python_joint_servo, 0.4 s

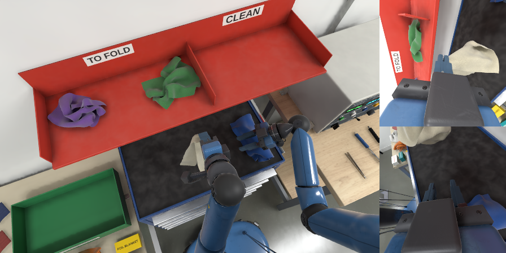R joints 18 5 102 60 -102 -77, 492 -150 124, 21 82 -53, 97 -25 -1, 36. L joints -37 9 142 -25 -96 -72, 493 24 334, 84 -10 -53, -53 1 -85, 2. Torso joints 841. Base. Camera 238 157 991, 42 -14 -90, -37 -93 -2
right.servo_j([0.313, 0.087, 1.774, 1.046, -1.773, -1.343])
right.gripper.move(0.036)
left.servo_j([-0.644, 0.159, 2.473, -0.440, -1.671, -1.264])
left.gripper.move(0.002)
torso.move(0.841)
base.move(0.000, 0.000, 0.000)

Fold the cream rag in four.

right.servo_j([0.305, 0.031, 1.849, 1.039, -1.718, -1.301])
left.servo_j([-0.665, 0.170, 2.455, -0.501, -1.682, -1.229])
left.gripper.move(0.000)
